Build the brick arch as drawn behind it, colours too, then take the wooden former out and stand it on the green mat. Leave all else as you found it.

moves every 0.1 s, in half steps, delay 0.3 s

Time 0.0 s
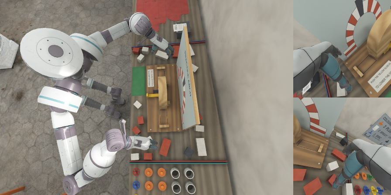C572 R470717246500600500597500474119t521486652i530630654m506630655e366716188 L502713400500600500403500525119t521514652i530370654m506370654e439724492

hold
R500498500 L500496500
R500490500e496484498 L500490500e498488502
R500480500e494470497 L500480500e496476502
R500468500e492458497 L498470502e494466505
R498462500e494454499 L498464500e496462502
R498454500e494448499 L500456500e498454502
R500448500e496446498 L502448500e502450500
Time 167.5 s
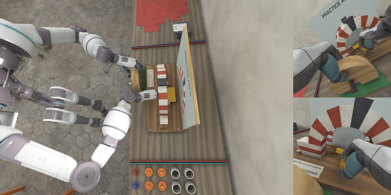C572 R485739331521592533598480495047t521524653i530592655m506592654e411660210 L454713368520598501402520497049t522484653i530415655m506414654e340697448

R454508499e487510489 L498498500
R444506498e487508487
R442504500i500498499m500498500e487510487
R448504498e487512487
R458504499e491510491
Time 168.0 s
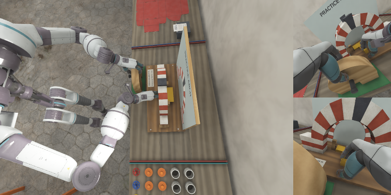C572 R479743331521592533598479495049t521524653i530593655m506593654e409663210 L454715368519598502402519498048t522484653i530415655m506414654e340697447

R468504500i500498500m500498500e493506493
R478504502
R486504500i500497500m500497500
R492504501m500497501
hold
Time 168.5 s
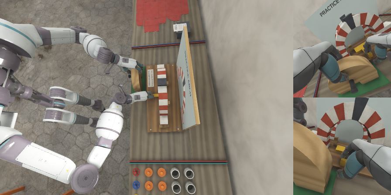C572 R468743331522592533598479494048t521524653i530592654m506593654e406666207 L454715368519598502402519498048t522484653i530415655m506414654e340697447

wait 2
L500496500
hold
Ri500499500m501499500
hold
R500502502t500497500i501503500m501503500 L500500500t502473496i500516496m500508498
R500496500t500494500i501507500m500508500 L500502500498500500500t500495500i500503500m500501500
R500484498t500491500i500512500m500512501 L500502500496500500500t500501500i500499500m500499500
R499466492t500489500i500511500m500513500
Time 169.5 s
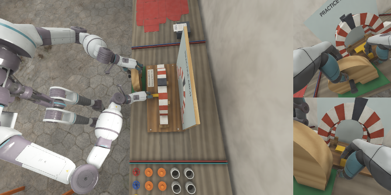C572 R467743331522592532598479494047t521524653i530591655m506591654e406666206 L454715368519598502402519498049t522484653i530415655m506414654e340697447

R494450481t500489500i499510500m499511500e499470474 Lt501500500
R486442464t500489500i500510500m499509500e493462457 Lt500501500i500500499m500500499
R482438446t500491500i500508500m500507500e484456442 Lt500504500i500497500m500497500
R480440425i500505500m500504500e472454426 Li500489500m500489500
R479438415500500500500e461448417 L498494500t500504500i500484500m500485500
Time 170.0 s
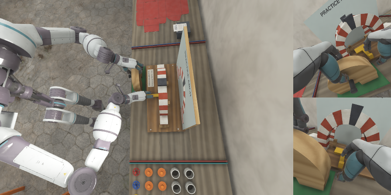C572 R466736328521592533598480494078t521509653i530607655m506608655e406663203 L454715368519598500402519497053t522486653i530412655m506412655e340697447

R480438409e453444416 L500486504502500500500t500504500i500486500m500487500
R480442411e447444418 L499474506504500500500t500506500i500490500m500490500
R483446414e444448423 L501462510
R484454424500500500500e447454434 L500450518t500501500
R488462440e457462449 L501440530
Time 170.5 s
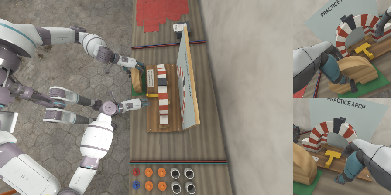C572 R461720309522592533598479494091t521502653i530613655m506613655e398651185 L454714368519598501402519498076t522492653i530395655m506396655e340697447

R490476461 L501438542t500498500
R496488483 L506436559
L508438573
R502500502 L509442581
L508450575
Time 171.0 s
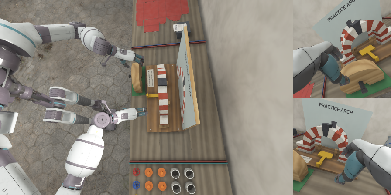C572 R457711293522592533598479494091t521502653i530613655m506613655e386641170 L454700376519598502402519498081t522493653i530392655m506392655e343691452

L506460559
L504472539
L502486518
hold
hold
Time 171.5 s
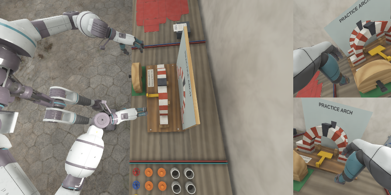C572 R458710293522592533598479494091t521502653i530613655m506613655e385640169 L456687393519598502402519498081t522493653i530392655m506392655e339678464

hold
hold
hold
hold
hold
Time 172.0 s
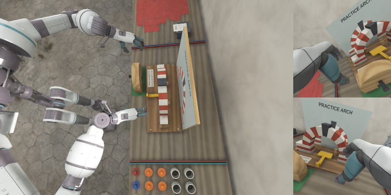C572 R458710293521592533598479494091t521502653i530613655m506613655e385640169 L456686394519598502402519498081t522493653i530392655m506392655e338676465

hold
hold
hold
hold
hold
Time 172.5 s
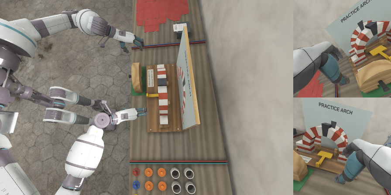C572 R458710293521592533598479494091t521502653i530613655m506613655e385640169 L456686394519598502402519498081t522493653i530392655m506392655e338676465

done
